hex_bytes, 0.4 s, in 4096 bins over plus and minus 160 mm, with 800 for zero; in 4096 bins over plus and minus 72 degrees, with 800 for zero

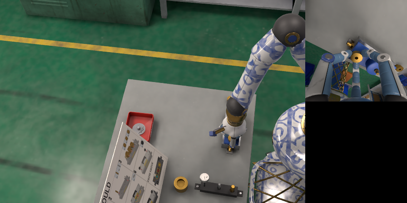R 185 1487 724, 1 100 0, 12 0 99, 24, tips 0 -20 146, 18 12 146, -16 9 146. Base. Camera 1558, -7 85 52, 100 9 0

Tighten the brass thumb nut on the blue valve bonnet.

8017EA7F7802801BD9F01800800800800800800800800800800800800
